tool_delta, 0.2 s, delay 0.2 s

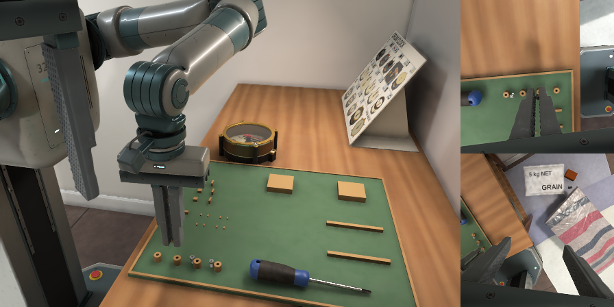R -156 161 215, 0 100 0, -74 0 -67, 92. L -99 421 477, 0 100 0, -99 0 15, 8. Base. Camera 508, 0 48 88, 100 0 0

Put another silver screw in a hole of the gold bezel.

R500499500 L406490460499500447492 B500500500
